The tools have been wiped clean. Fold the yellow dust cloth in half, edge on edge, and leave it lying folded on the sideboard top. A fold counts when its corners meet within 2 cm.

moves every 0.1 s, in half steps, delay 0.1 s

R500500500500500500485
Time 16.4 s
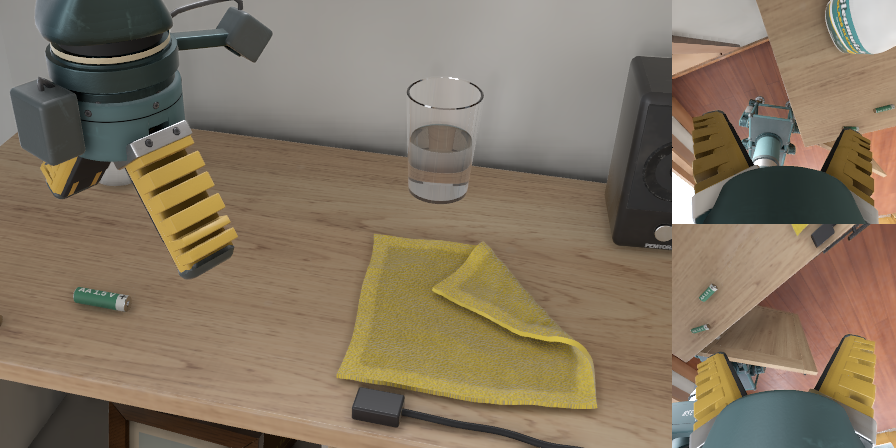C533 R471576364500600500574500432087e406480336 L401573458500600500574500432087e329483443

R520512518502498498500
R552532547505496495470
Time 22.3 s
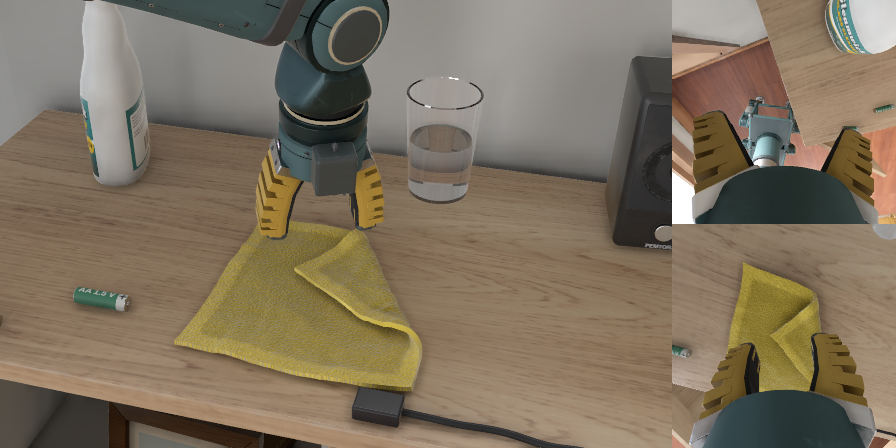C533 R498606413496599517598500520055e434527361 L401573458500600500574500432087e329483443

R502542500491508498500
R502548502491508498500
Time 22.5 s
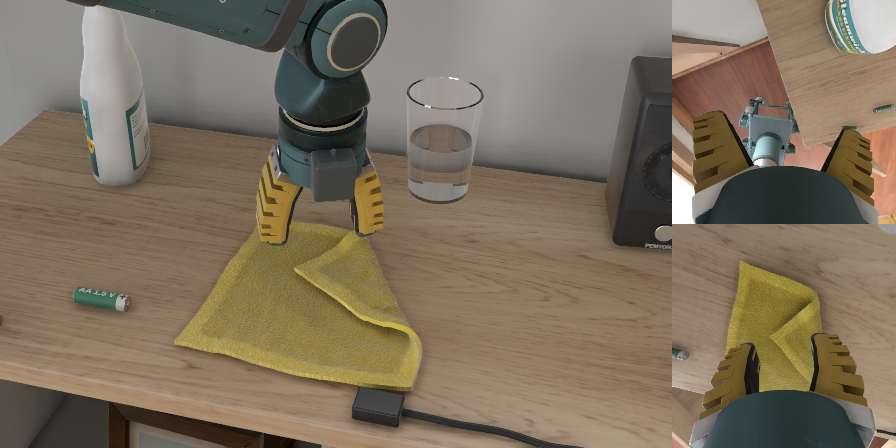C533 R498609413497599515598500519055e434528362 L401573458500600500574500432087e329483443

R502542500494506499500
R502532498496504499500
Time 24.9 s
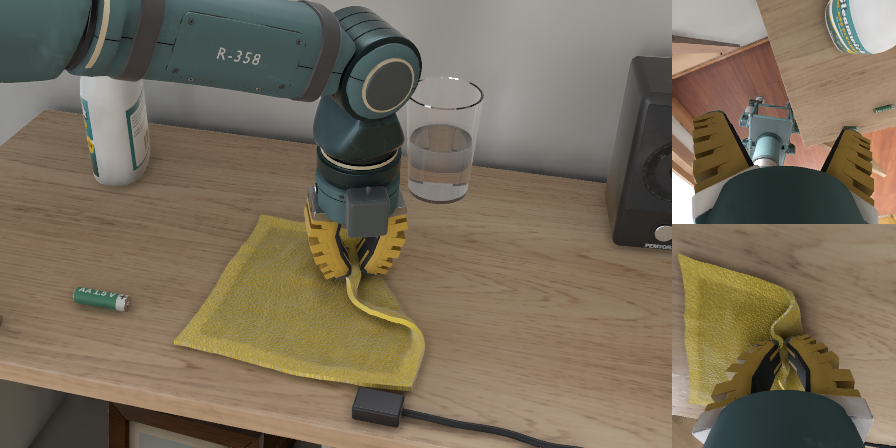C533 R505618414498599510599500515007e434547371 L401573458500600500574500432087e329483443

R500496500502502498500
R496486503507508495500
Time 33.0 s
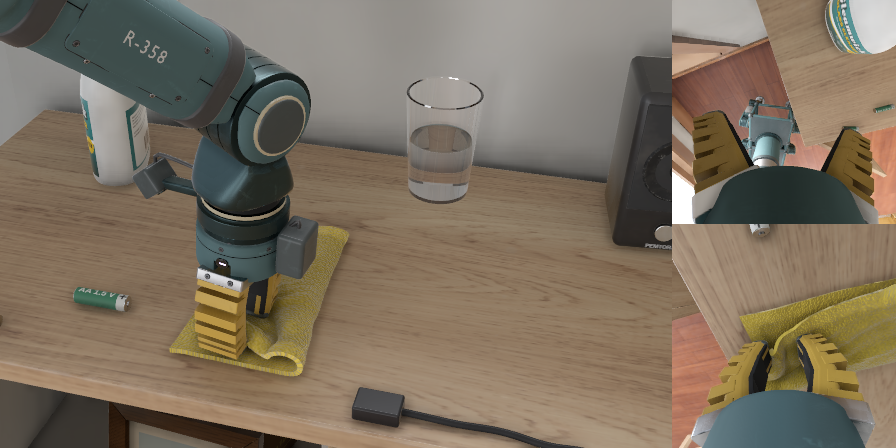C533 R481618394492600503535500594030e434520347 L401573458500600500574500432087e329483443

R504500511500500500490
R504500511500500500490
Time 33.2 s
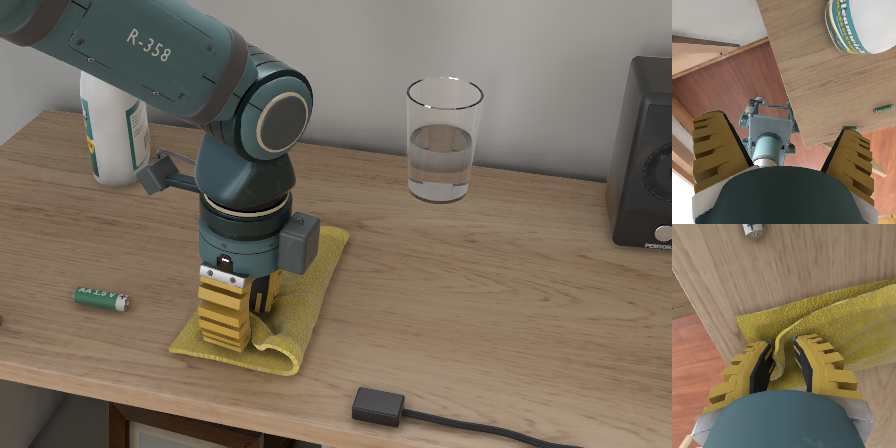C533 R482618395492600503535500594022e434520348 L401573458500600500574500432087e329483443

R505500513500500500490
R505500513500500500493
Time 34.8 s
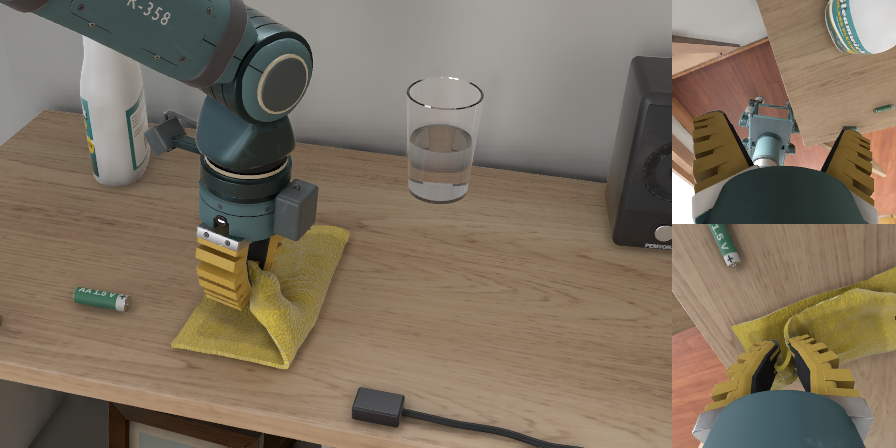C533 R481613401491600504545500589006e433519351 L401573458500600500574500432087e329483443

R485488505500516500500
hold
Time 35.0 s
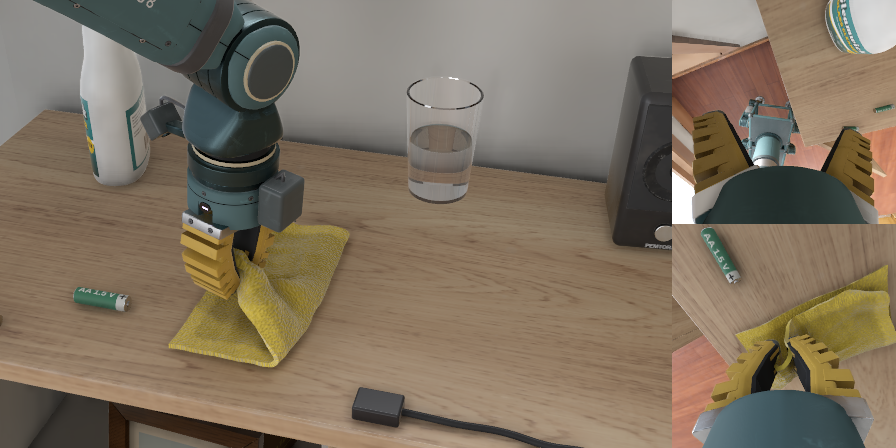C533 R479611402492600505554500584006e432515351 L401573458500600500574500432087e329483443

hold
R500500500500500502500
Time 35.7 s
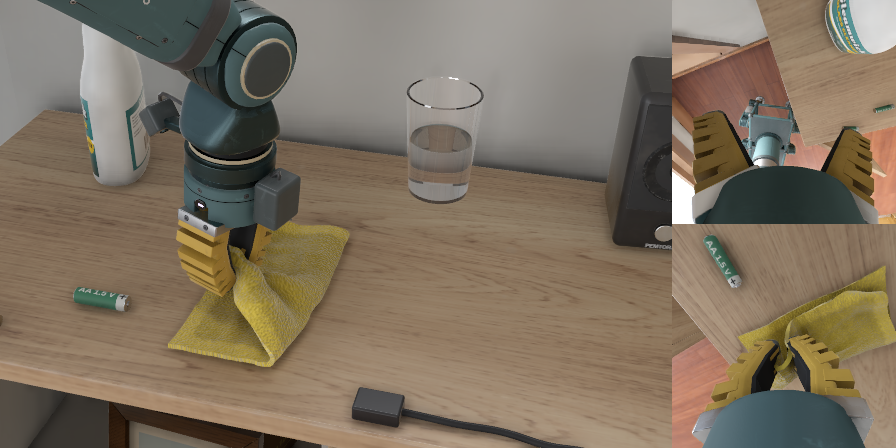C533 R479611401491599506554500584006e431515351 L401573458500600500574500432087e329483443

R491506504471500516500
R487508507465500521500
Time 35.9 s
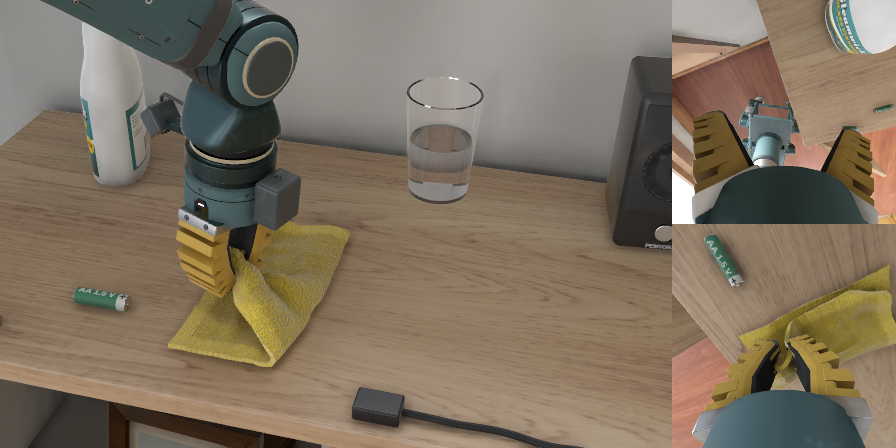C533 R478611401489599501554505584006e432516353 L401573458500600500574500432087e329483443

R489510506465498521500
R491510504469498518500
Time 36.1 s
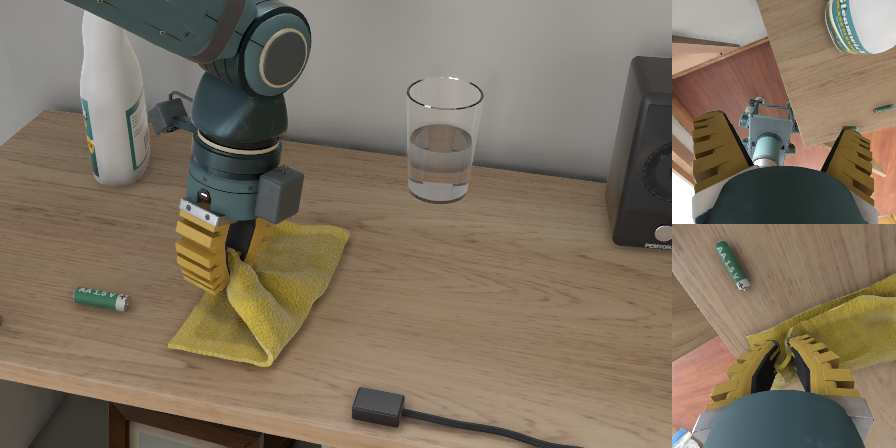C533 R477612402481598489553520582006e432520359 L401573458500600500574500432087e329483443

R493514504474500515500
R495518503485500509500
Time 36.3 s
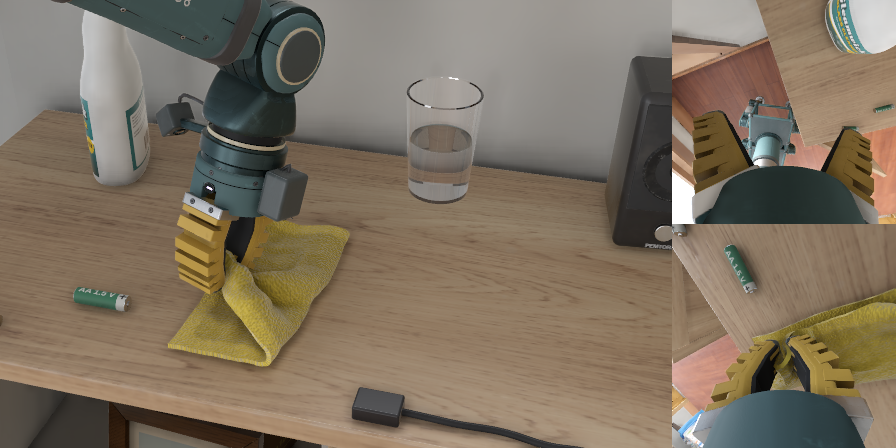C533 R476613402475594477551533580006e432525365 L401573458500600500574500432087e329483443

R498520500493500504506
R500512500
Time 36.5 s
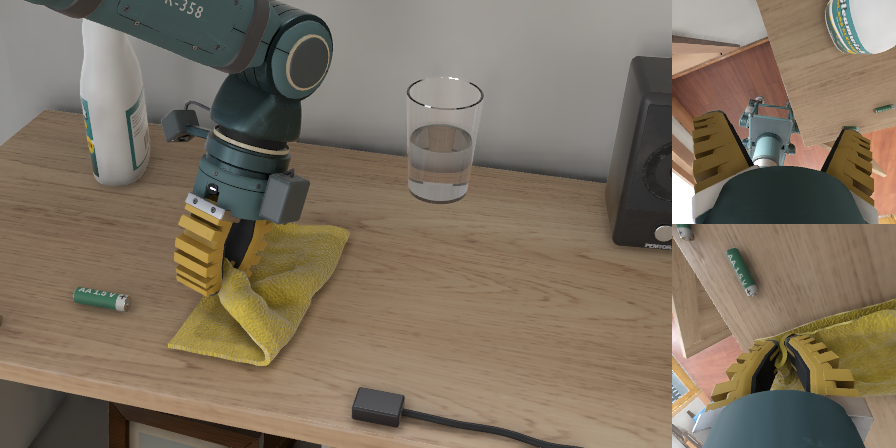C533 R475615403471591471549540577006e433530369 L401573458500600500574500432087e329483443

hold
hold
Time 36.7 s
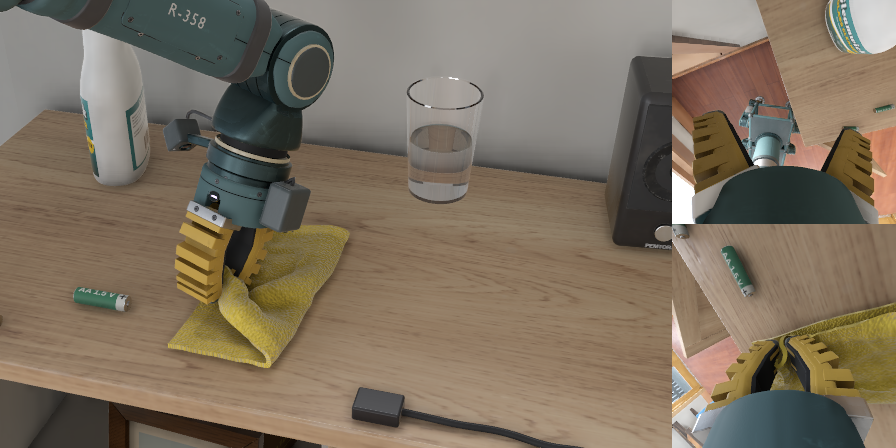C533 R475616403471591470549541577010e433531370 L401573458500600500574500432087e329483443

R500500500500500500510
R497500496
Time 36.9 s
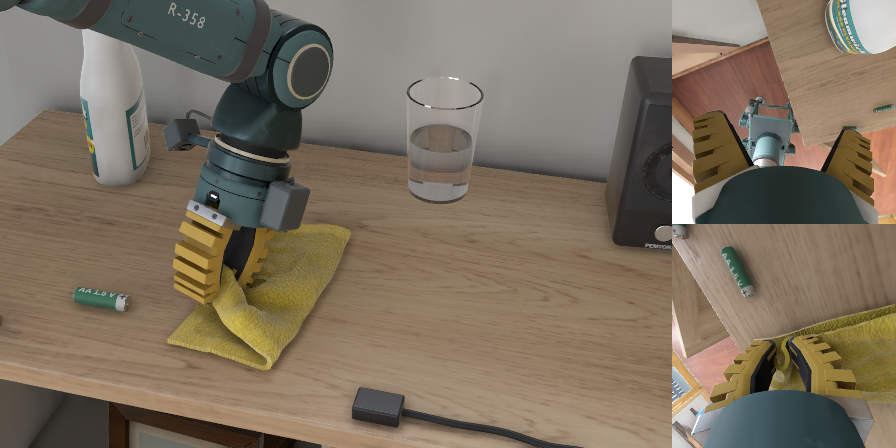C533 R475616403471591470549541577014e433531370 L401573458500600500574500432087e329483443

R497500495500500500511
R494500491
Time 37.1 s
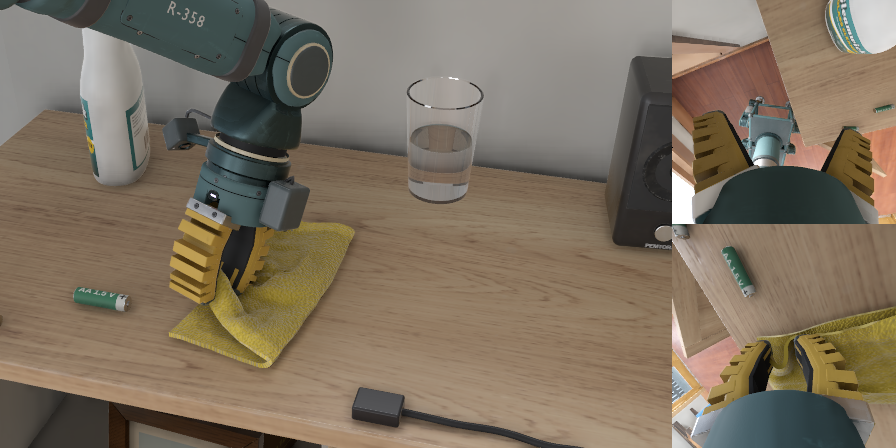C533 R475616403471591470549541577025e433531369 L401573458500600500574500432087e329483443

R491498487500500502507
R491498485
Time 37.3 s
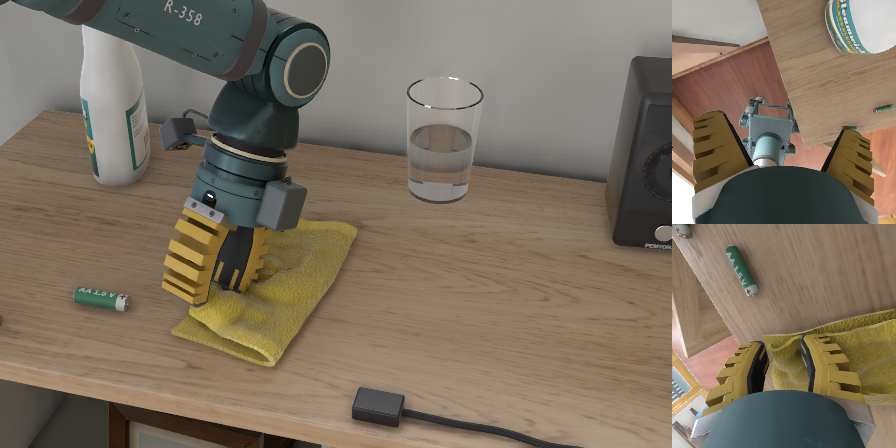C533 R475615402471591470550541577038e433529369 L401573458500600500574500432087e329483443

R491496487500500500500
R493496487
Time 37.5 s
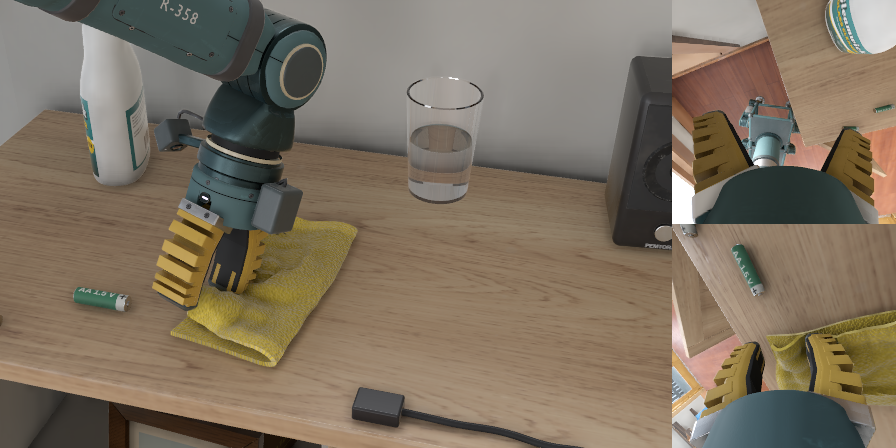C533 R474615400471591471549541577046e433528367 L401573458500600500574500432087e329483443

R494494489
R496486493
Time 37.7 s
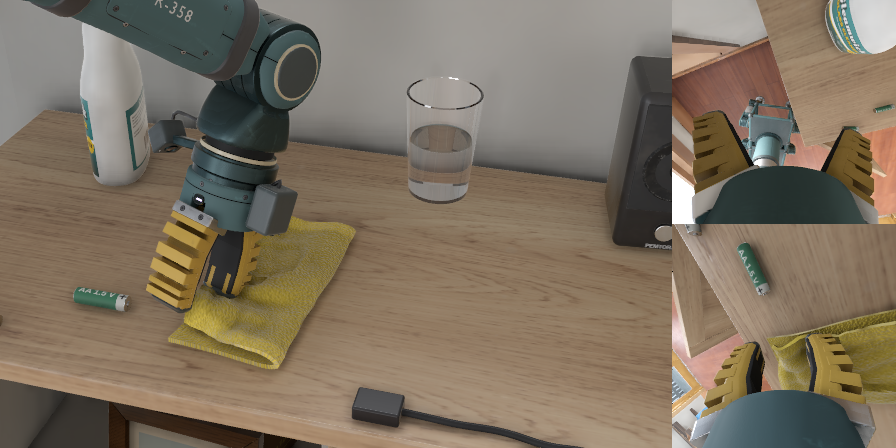C533 R473615399471591471549541577046e433526366 L401573458500600500574500432087e329483443

R497476496
R498464498
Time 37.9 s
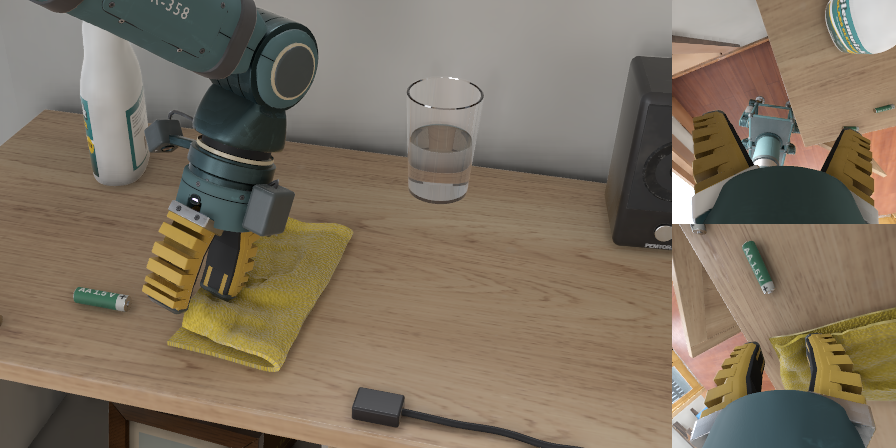C533 R472614398471591471549541577046e432525365 L401573458500600500574500432087e329483443

R500460500500504500500
R505472513501522494500
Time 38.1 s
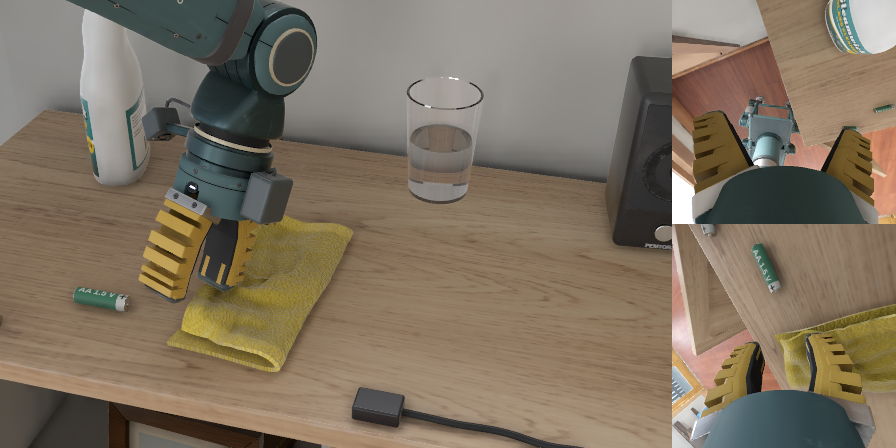C533 R472610398471591471549541577046e432522364 L401573458500600500574500432087e329483443

R511488526502542487500
R513496534503550485500
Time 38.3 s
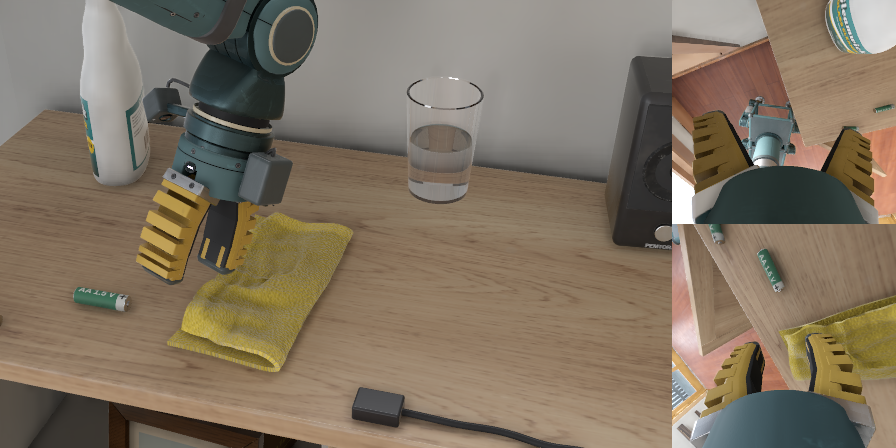C533 R472606399471592473555539574046e431520364 L401573458500600500574500432087e329483443

R513498536503552485500
R513496536503554485500
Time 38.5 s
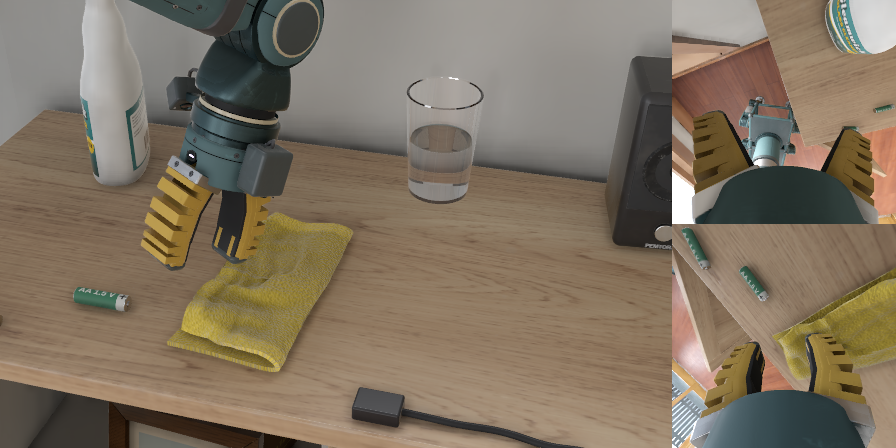C533 R474606403471593479570535562046e431520365 L401573458500600500574500432087e329483443

R513498536503552485500
R515498536505552483500
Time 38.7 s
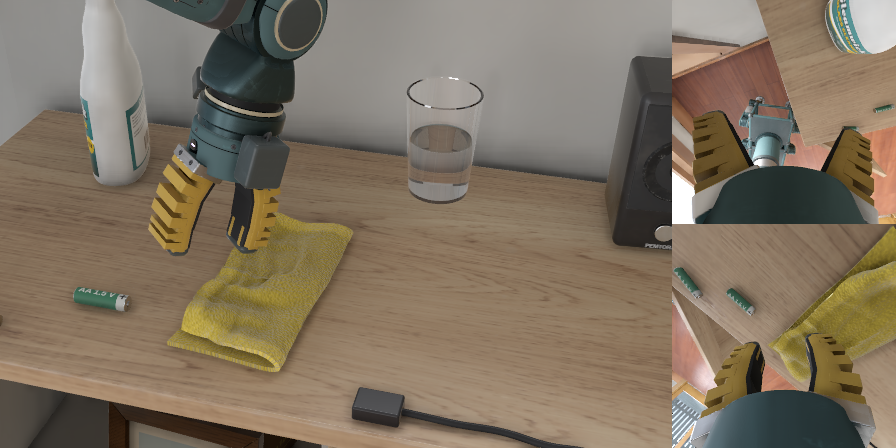C533 R475606406473595486583531547046e431520366 L401573458500600500574500432087e329483443

R515496536503552485500
R515496536503554485500
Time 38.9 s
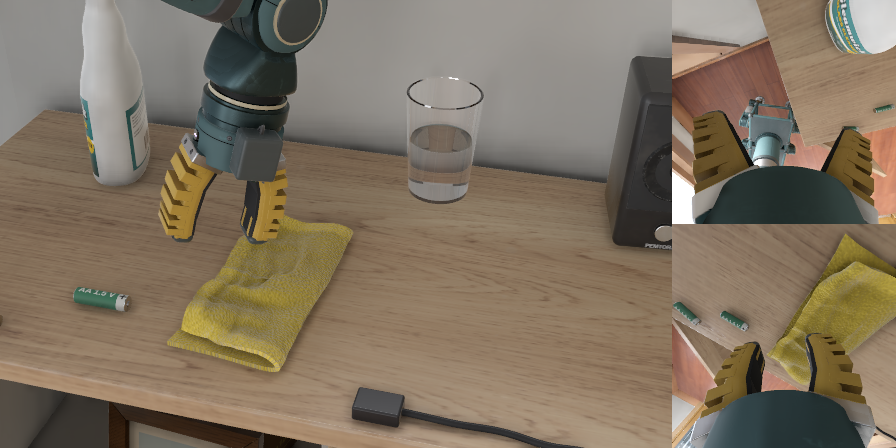C533 R477606410477597492592525531046e430519367 L401573458500600500574500432087e329483443

R513498536503552485500
R513498536503554483500
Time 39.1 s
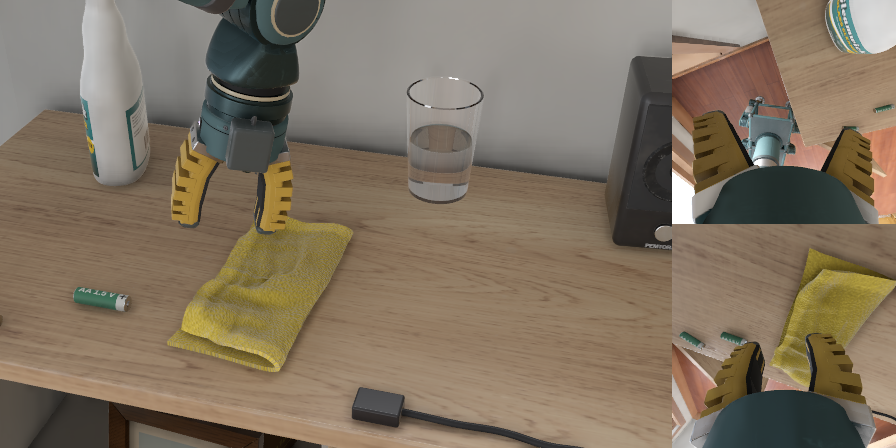C533 R478605414481598497597520512046e429518368 L401573458500600500574500432087e329483443

R513496536503552483500
R515496536503552483500
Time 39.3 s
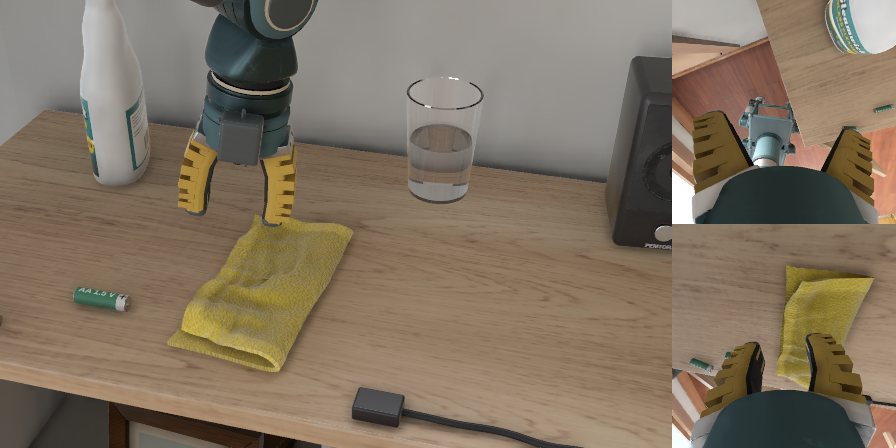C533 R480605418486599501599514493046e428517370 L401573458500600500574500432087e329483443

R515496534503552485500
R513498536505554485500
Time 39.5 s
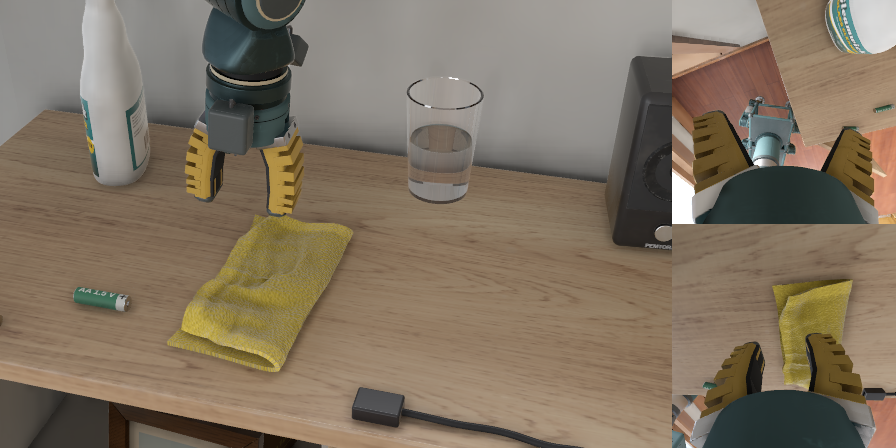C533 R481604422493600504596508474046e427516372 L401573458500600500574500432087e329483443

R513498532503548485500
R508498519502530491500
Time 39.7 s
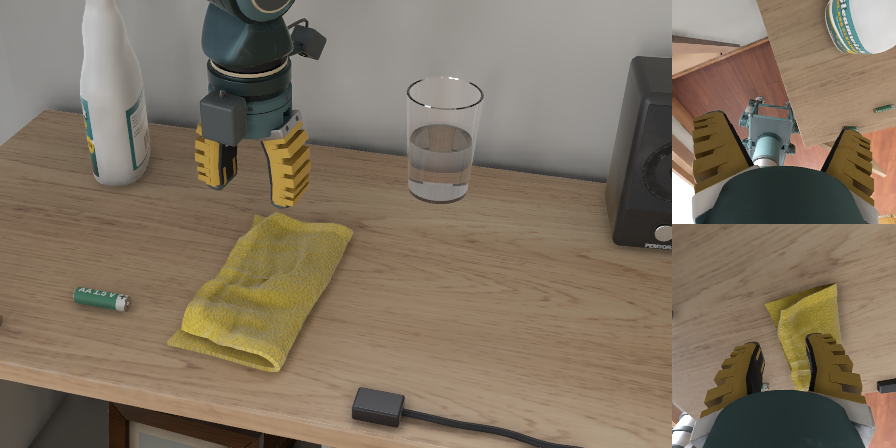C533 R483604426500600507589503455046e425515375 L401573458500600500574500432087e329483443

hold
hold
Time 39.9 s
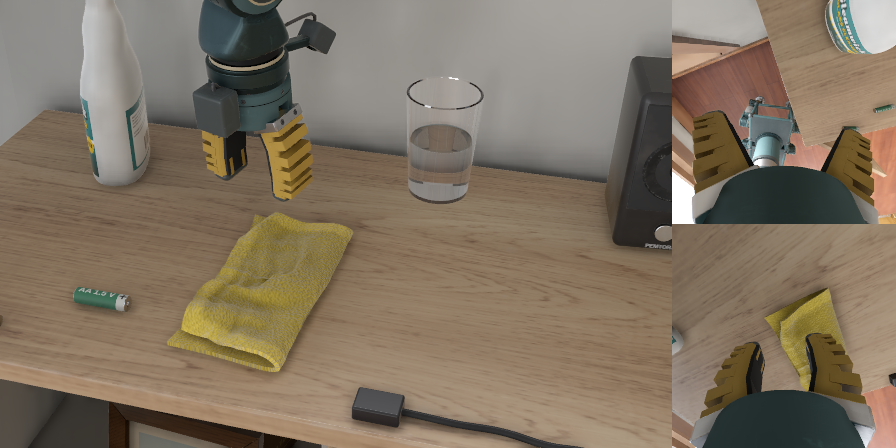C533 R484604428504600507583500444046e424515378 L401573458500600500574500432087e329483443

hold
R500524500500504498500
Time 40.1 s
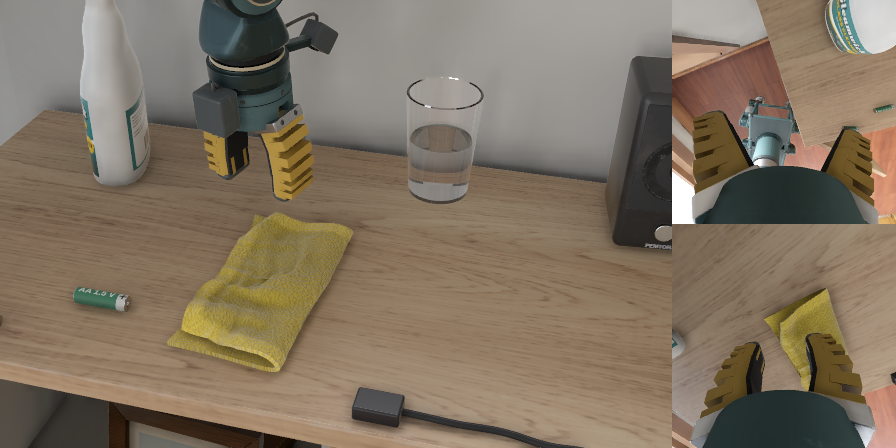C533 R484604428505600508582501443046e424515378 L401573458500600500574500432087e329483443

R504548499500508498500
R504558497502510500500
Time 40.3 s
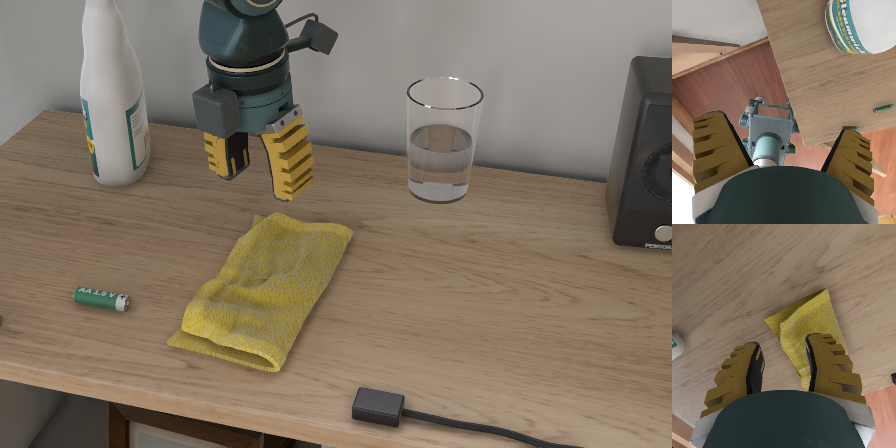C533 R484605428505600508582500442046e424515378 L401573458500600500574500432087e329483443

R504548497502508500500
R502536498
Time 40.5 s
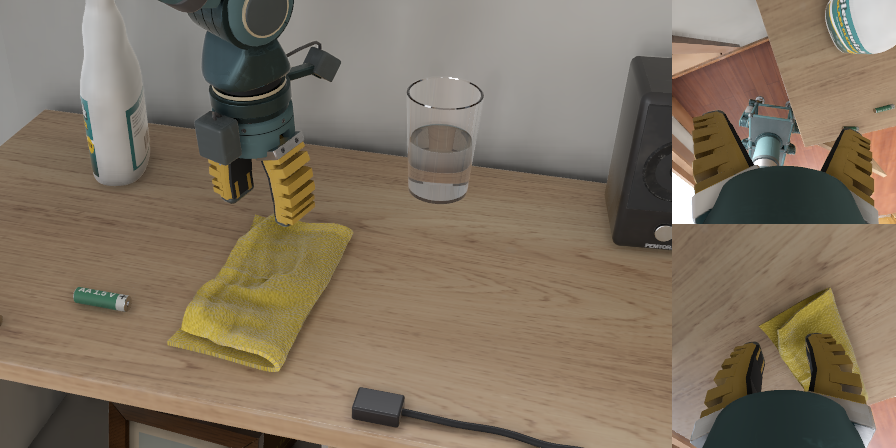C533 R484612428506600508579500439046e425519379 L401573458500600500574500432087e329483443

R500528500500502498490
R502514500
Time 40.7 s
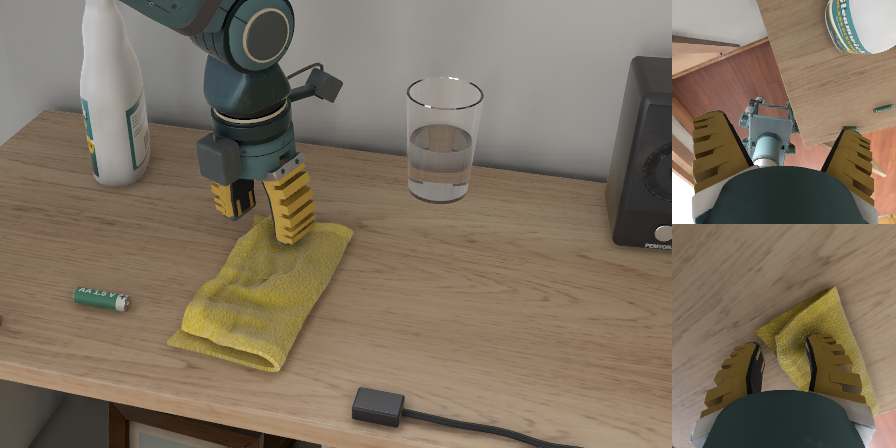C533 R484616428506600508578500438046e426522380 L401573458500600500574500432087e329483443

hold
hold
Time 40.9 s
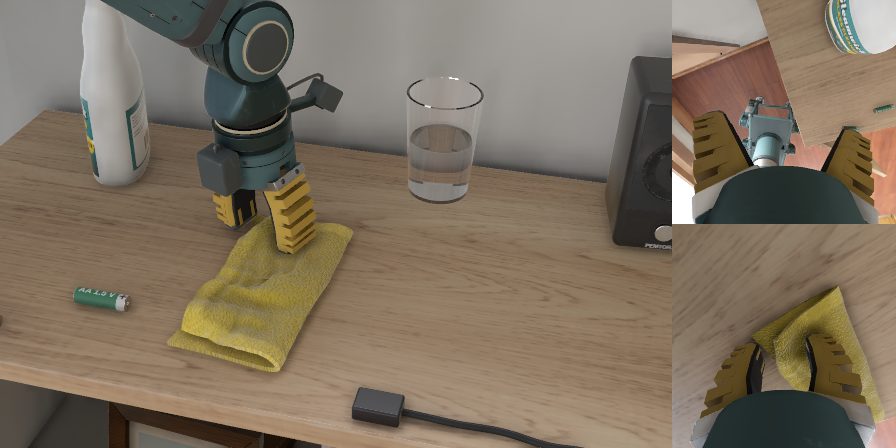C533 R485618428507599508578500437046e426523380 L401573458500600500574500432087e329483443

R500500500
hold
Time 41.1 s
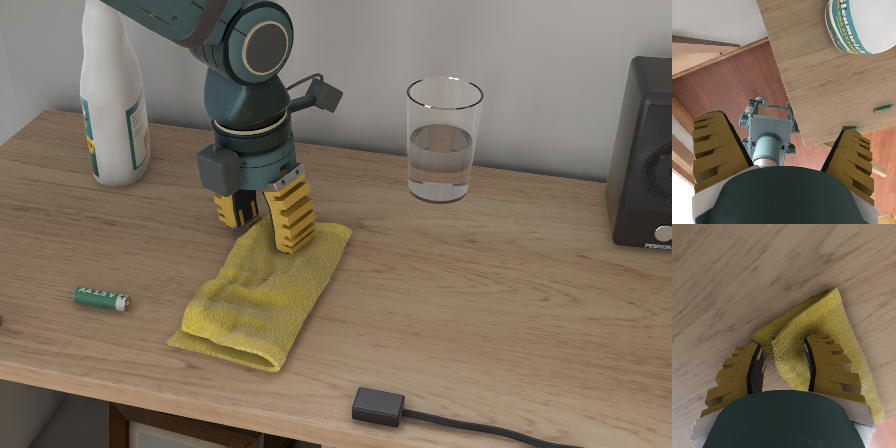C533 R485618428507599508578500437038e426522380 L401573458500600500574500432087e329483443

R500500500500500502488
R502500498
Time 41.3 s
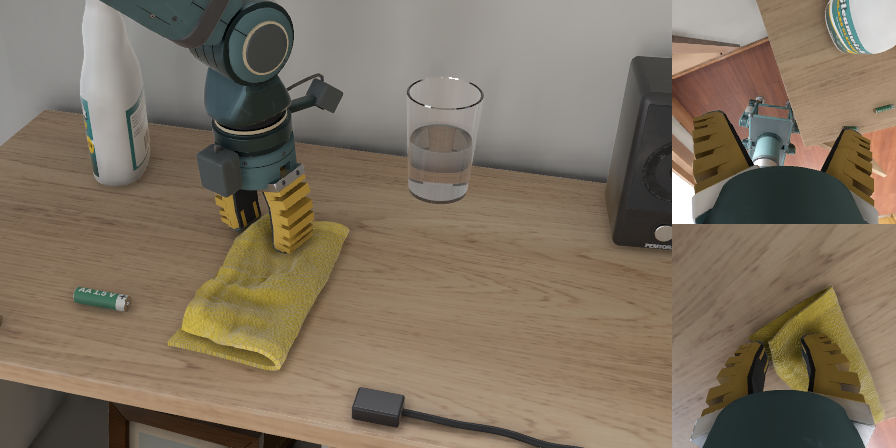C533 R485618428507599508578500438038e426523380 L401573458500600500574500432087e329483443

R505500497500500500490
R507500495500500500490
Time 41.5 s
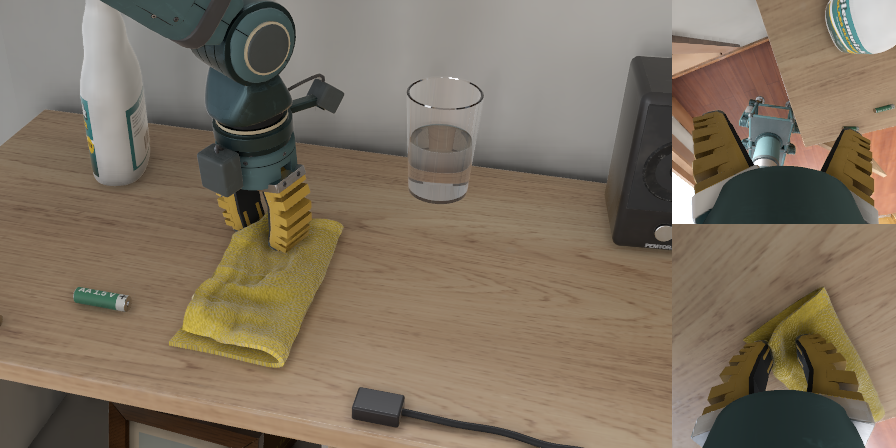C533 R485618428506600508578500437028e426523380 L401573458500600500574500432087e329483443

R509500492500500500490
R511500492500500500490
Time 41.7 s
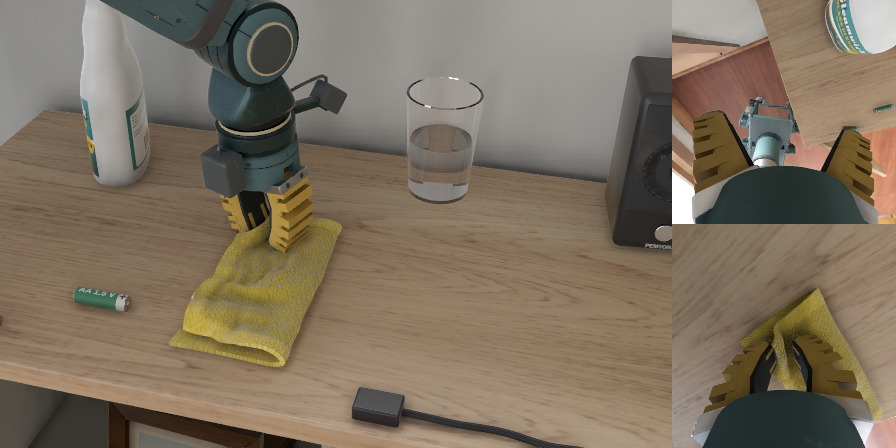C533 R486618427506600508578500437020e427523379 L401573458500600500574500432087e329483443

R511500492500500500494
R511500492500500500494
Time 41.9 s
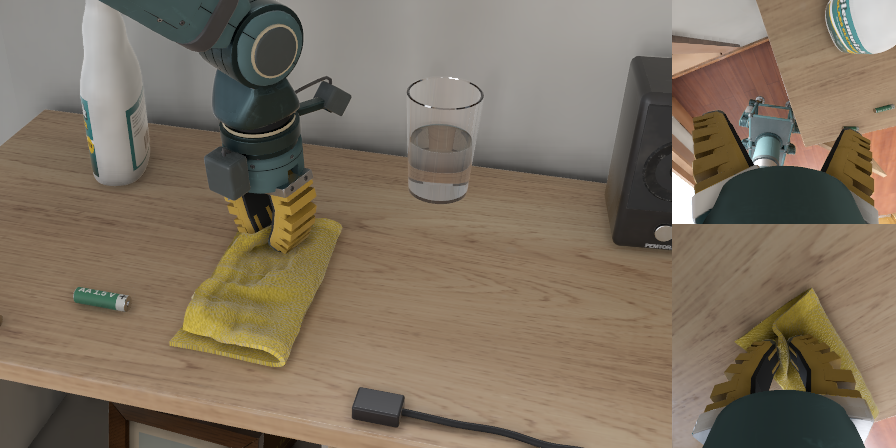C533 R487618426506600508578500437012e427524379 L401573458500600500574500432087e329483443

R511500492
R509500492
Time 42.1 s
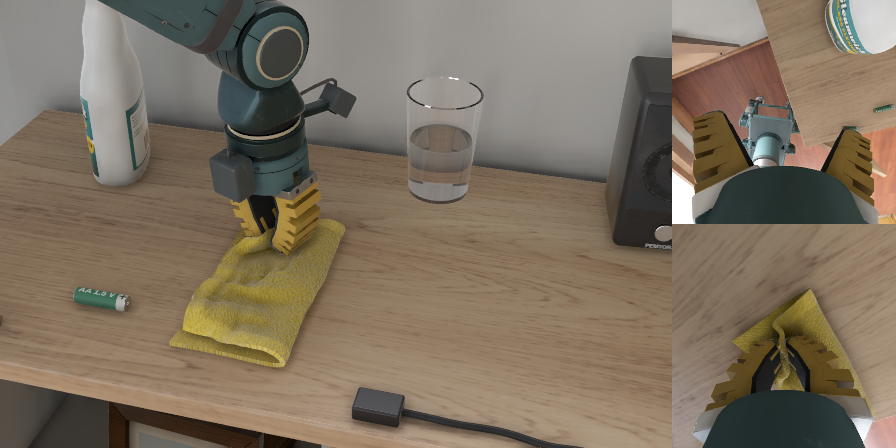C533 R488618425506600508578500437005e428524378 L401573458500600500574500432087e329483443

R507500495
R505498497500500500490
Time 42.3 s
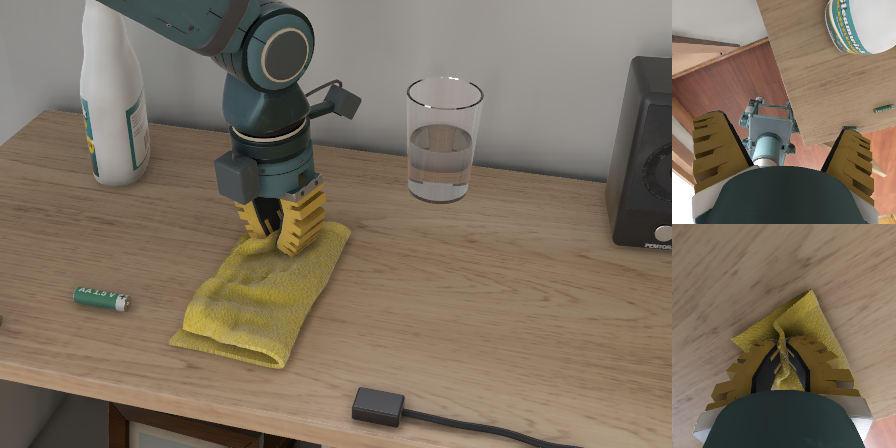C533 R489618425506600508578500437005e428525378 L401573458500600500574500432087e329483443

R504498497
hold
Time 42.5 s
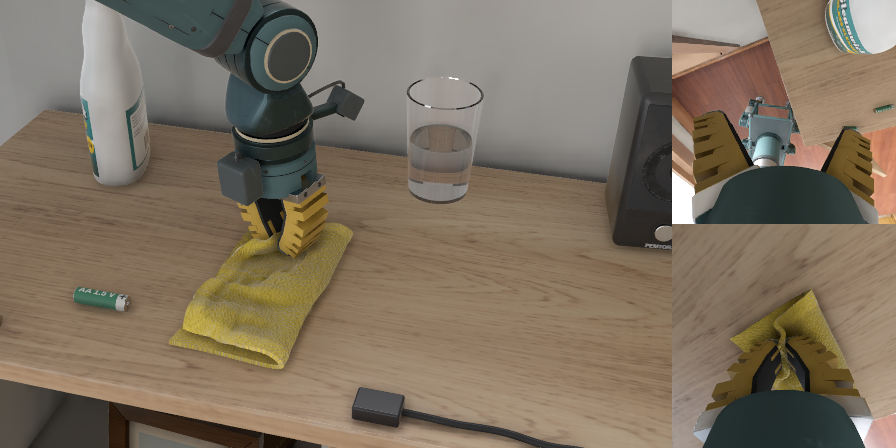C533 R489618424506600508578500437003e428525378 L401573458500600500574500432087e329483443

R502498500502500500500
R500490502511500506500
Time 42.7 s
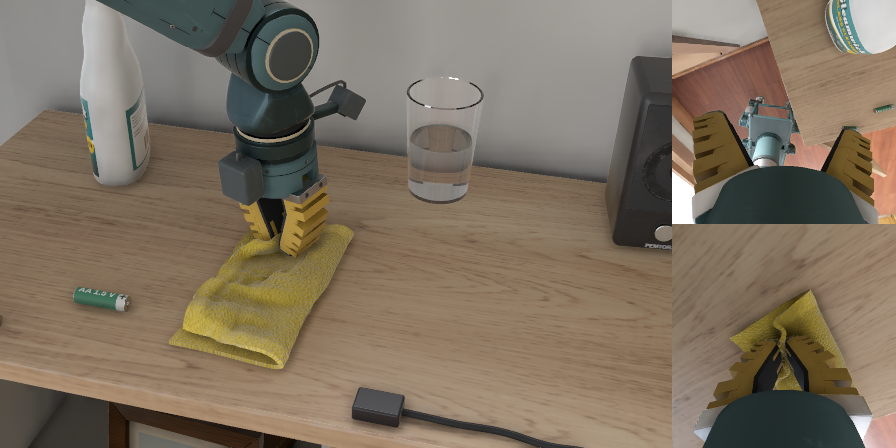C533 R490617424506600508578500437002e428525378 L401573458500600500574500432087e329483443

R501484506521500514500
R504484507528498519500
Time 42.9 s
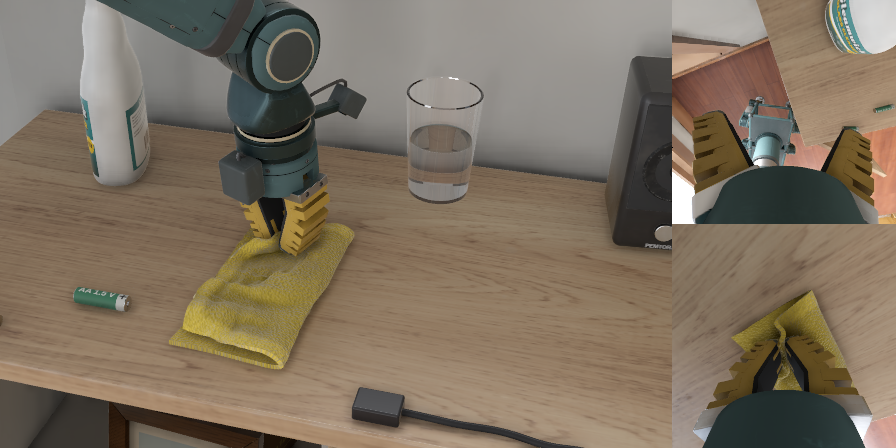C533 R490617424504599511578503437002e429525376 L401573458500600500574500432087e329483443

R502488510533498522500
R502490510536498526500
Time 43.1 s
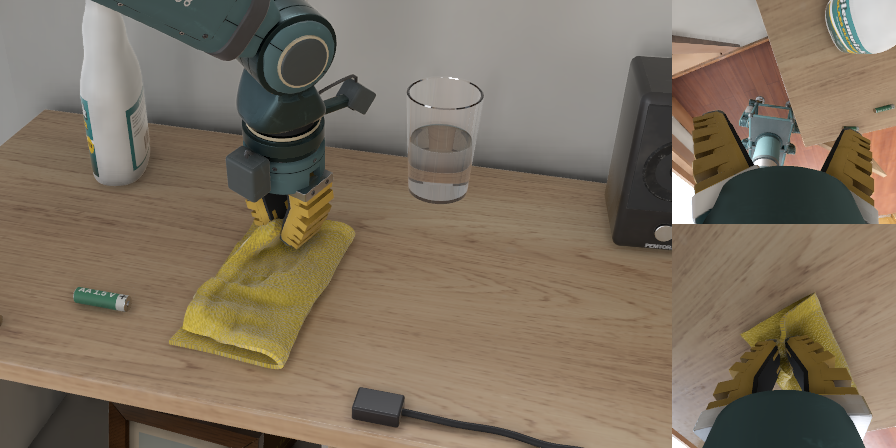C533 R490615425498598521578515439002e431526372 L401573458500600500574500432087e329483443

R502492510534498526500
R501496506522500518500
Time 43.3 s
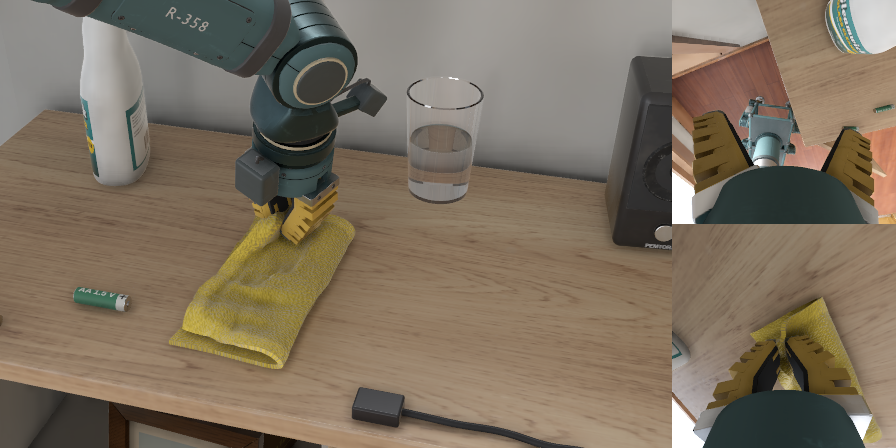C533 R490614426489594533576530442002e433530367 L401573458500600500574500432087e329483443

hold
hold
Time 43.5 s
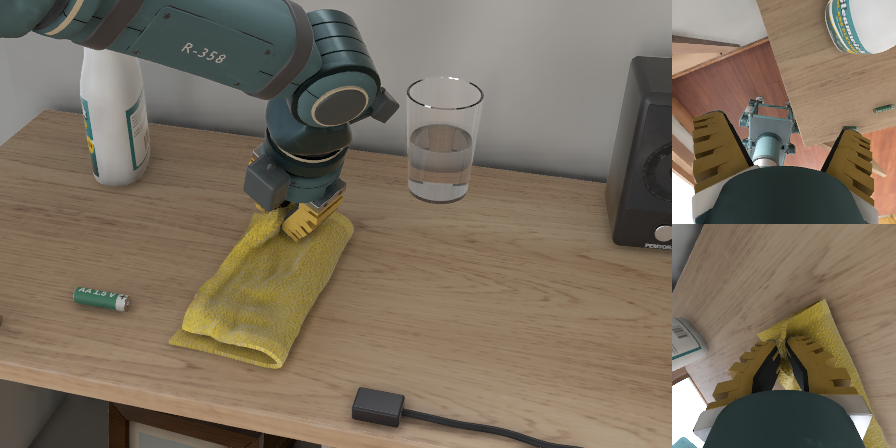C533 R490613427482589541573540445002e435534364 L401573458500600500574500432087e329483443

R500500500
R500502500
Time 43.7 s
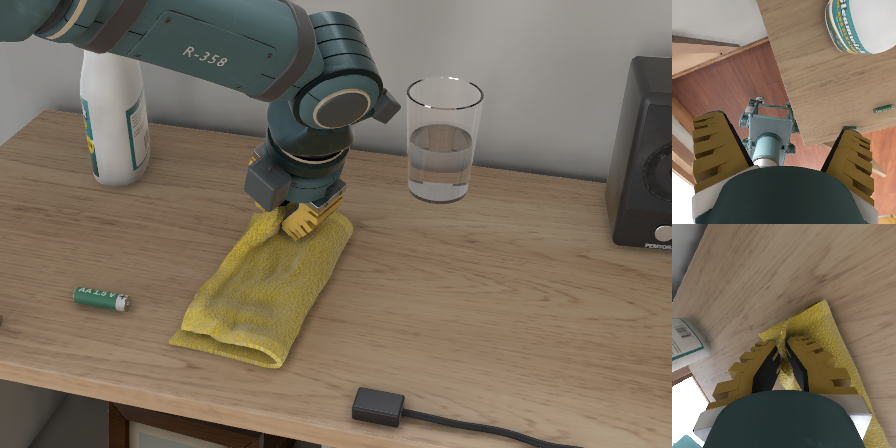C533 R490613427481589542573541445002e435535364 L401573458500600500574500432087e329483443

R497506505503500504500
R492510510508500509500
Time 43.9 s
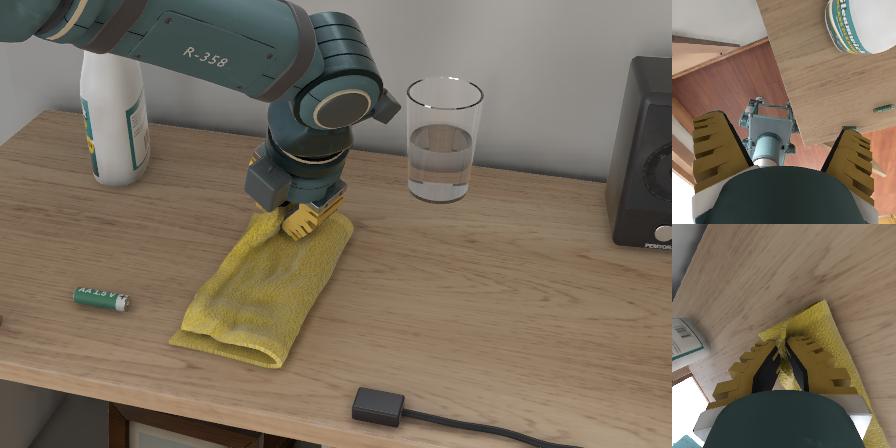C533 R490613427481589542573541445002e435535364 L401573458500600500574500432087e329483443

R490514512508500511500
R492512512508500511513
